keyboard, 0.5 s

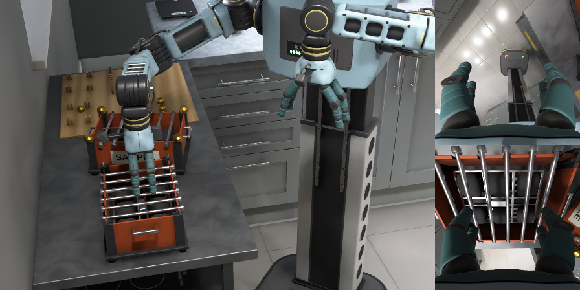R -206 831 1259, 0 100 0, -17 0 98, 111, tips 19 -64 132, 19 63 132, -19 63 132, -19 -63 132. L 181 664 1224, 0 100 0, -87 0 49, 112, tips 19 66 131, 19 -66 131, -19 -66 131, -19 66 131. Base. Camera 960, -2 51 86, 100 4 0

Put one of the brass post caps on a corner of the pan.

R> a1 r16 w3 x19 thumb 0 11 0 index 0 -13 0 middle 0 -12 1 ring 0 14 0
